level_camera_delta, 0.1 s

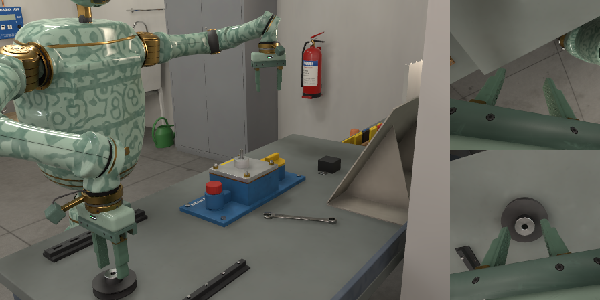R -224 443 711, 0 100 0, -76 0 65, 48. L 140 279 1542, 0 100 0, -99 0 -15, 60. Base. Camera 491, -1 31 95, 100 4 0

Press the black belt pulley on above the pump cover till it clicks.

R500512500500500500500 L500500500 B500500500
